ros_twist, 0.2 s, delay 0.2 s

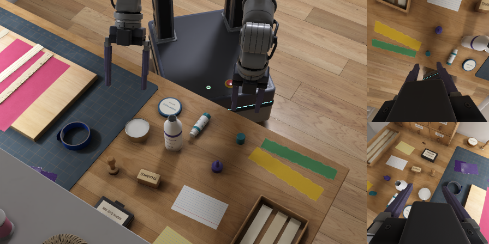R 713 -404 210, 57 -21 -79, -37 -93 -3, 80. L 814 -120 161, 0 0 -100, -35 -94 0, 46. Camera 1498 -409 1116, -57 11 -81, 21 98 -2

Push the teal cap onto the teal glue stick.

right_twist: {linear: {x: 0.002, y: 0.002, z: -0.100}, angular: {x: -0.01, y: -0.01, z: 0.00}}
right_gripper: {position: 0.080}
left_twist: {linear: {x: 0.003, y: -0.004, z: -0.100}, angular: {x: 0.00, y: 0.00, z: 0.00}}
left_gripper: {position: 0.046}
